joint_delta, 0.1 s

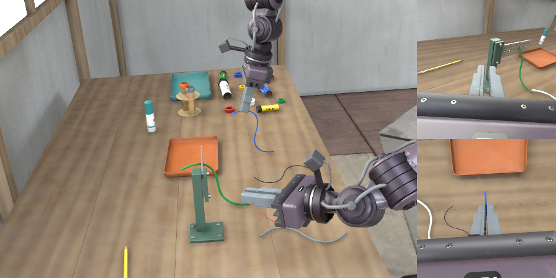R joints 81 85 -105 107 -57 -20 -39, 419 -454 147, 22 -14 -96, -55 -84 0, 2. L joints 51 -3 -67 22 -18 38 -148, 667 -127 140, 40 -90 -17, -92 -40 0, 7. Torso joints 845. Camera 1176 525 674, -49 -75 -44, -82 57 -6

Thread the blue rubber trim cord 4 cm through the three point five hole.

R524468529523439481565502 L500500500500500500500501
